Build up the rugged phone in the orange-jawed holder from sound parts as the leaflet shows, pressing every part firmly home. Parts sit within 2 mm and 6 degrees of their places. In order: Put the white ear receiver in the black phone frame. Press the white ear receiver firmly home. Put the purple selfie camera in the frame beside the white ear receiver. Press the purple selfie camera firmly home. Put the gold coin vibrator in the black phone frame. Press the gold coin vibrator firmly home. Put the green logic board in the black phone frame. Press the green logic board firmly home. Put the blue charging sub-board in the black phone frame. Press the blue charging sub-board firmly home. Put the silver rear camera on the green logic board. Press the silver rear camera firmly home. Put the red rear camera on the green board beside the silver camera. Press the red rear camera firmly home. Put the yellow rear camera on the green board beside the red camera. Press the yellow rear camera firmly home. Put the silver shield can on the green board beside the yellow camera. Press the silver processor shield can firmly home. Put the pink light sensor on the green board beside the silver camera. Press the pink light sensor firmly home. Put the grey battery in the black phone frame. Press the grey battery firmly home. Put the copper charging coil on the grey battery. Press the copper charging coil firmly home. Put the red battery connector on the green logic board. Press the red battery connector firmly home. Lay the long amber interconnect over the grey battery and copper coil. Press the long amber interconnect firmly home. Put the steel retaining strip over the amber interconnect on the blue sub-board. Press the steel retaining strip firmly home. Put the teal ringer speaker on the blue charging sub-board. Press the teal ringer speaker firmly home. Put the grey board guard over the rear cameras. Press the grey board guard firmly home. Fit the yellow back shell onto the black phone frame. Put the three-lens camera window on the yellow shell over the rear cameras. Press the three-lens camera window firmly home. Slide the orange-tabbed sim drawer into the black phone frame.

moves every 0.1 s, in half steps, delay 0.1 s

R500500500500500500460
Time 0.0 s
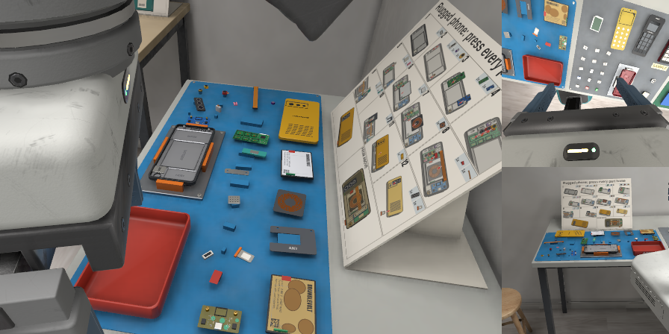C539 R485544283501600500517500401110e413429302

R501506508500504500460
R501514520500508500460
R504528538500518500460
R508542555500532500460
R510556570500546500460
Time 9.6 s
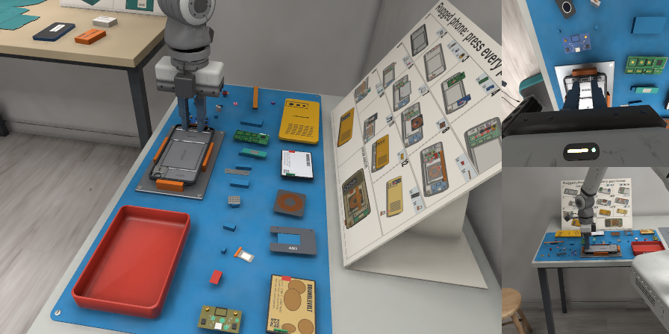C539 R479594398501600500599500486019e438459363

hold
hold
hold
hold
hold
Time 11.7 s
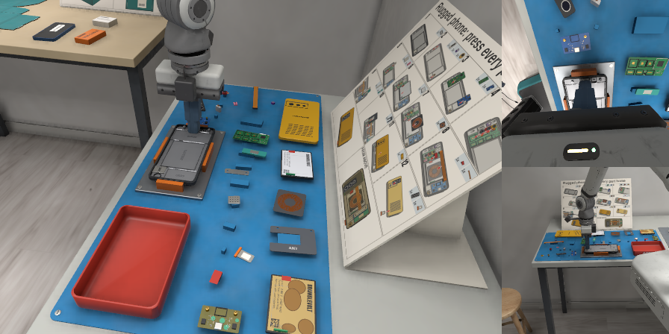C539 R479595398501600501599499486000e439460363

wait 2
R499502502
R499494502
R499482502
R503470503500502500515
R523470520500510500500
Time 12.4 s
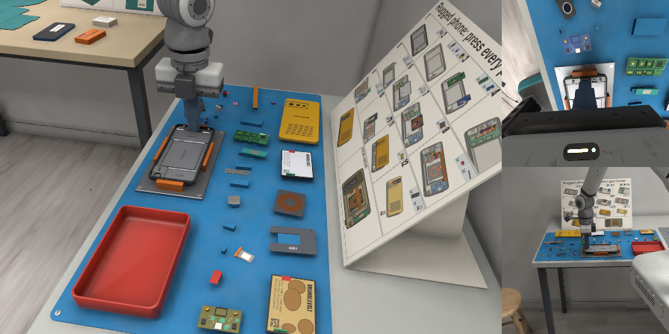C539 R479593398501600500599499486000e437458362

R547478544500520500500
R567490564499534502500
R577496573500544500500
R582498577500548500500
R583500578501548498500
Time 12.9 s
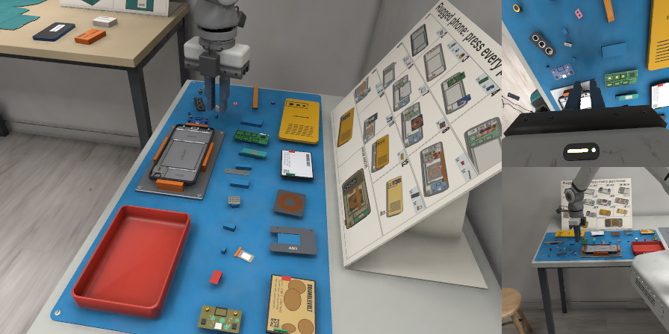C539 R494589413500600500592500460015e443470368

R585500579501548498500
R583502578501548498500
R576504572501544498500
R565512562501536498500
R545526542501524498500
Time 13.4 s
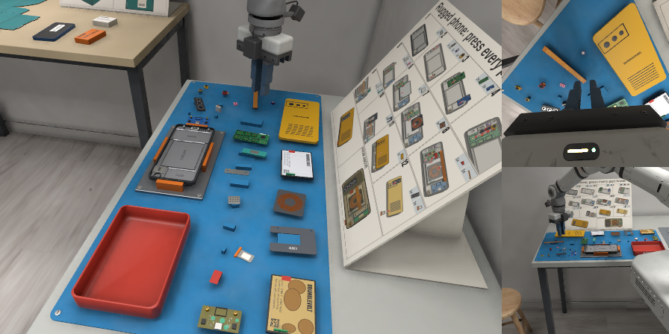C539 R515590432500600500567500426015e452497376

R526538525501512498500
R512534511
R505526504
R500514500500500500500
R500504500
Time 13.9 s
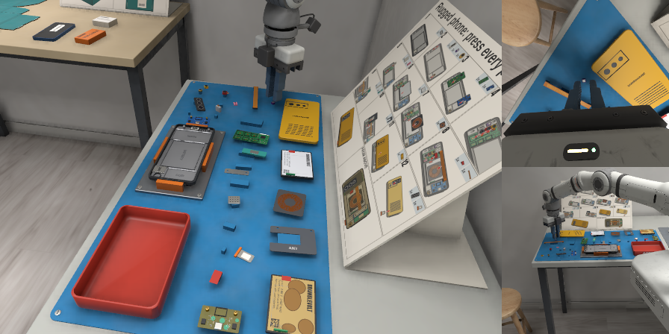C539 R520598437500600500560500420015e454511378

hold
hold
R499504502500494500500
R497508503500490500500
R497512503
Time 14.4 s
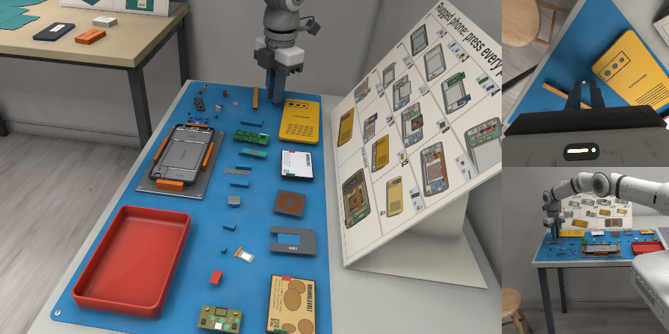C539 R520599437500600500563500423015e454512378

R499510502
R500508500
R500504500
hold
hold
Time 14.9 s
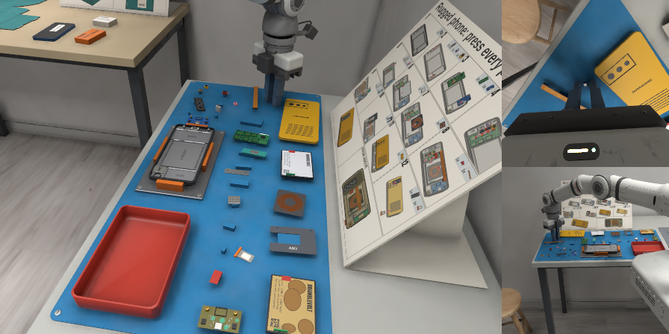C539 R520600438500600500564500423015e454514378

hold
R500500500500500500496
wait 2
R500498500500500500497
hold
R498500499500500500497
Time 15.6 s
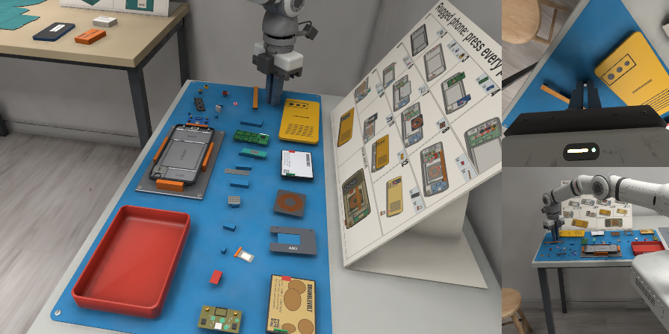C539 R520600438500600500564500423007e454514378

hold
hold
R500490500500500500506
R500472500
R489456491501504498500
